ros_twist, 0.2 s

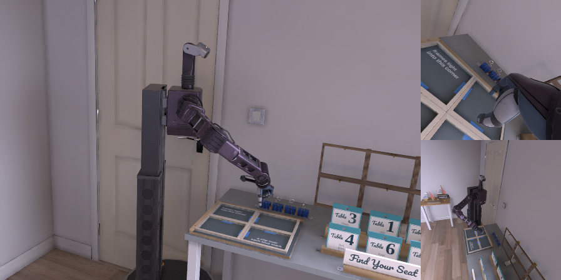R 424 -266 132, 5 -1 -100, 37 93 1, 28, tips 13 11 105, 13 67 106, 5 37 63, -8 34 56, -18 33 50. Base. Camera 170 -1879 838, 0 97 -26, 100 1 6

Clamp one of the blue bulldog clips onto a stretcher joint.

twist: {linear: {x: 0.005, y: 0.066, z: 0.024}, angular: {x: -0.01, y: 0.12, z: 0.05}}
gripper: {position: 0.028}
thumb: {thumb_x: 0.000, thumb_y: 0.000, thumb_z: 0.000}
index: {index_x: 0.000, index_y: 0.000, index_z: 0.000}
middle: {middle_x: 0.000, middle_y: 0.000, middle_z: 0.000}
ring: {ring_x: 0.000, ring_y: 0.000, ring_z: 0.000}
little: {little_x: 0.000, little_y: 0.000, little_z: 0.000}
cmd_vel: {linear: {x: 0.000, y: 0.000}, angular: {z: 0.00}}
